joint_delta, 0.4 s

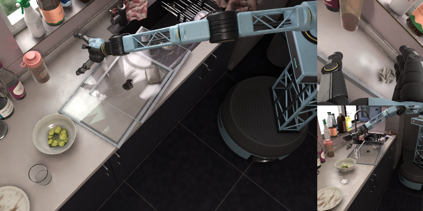R joints -17 79 -33 49 -1 9 108, 1166 9 926, 76 -24 -60, -3 -94 34, 152, tips 0 -92 176, 30 90 178, 0 90 178, -30 90 178. Torso joints 599. Camera 825 953 2289, -3 -44 -90, -100 0 3

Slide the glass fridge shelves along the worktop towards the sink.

R525562496402511521506500t500500500i500500500m500500500r500500500
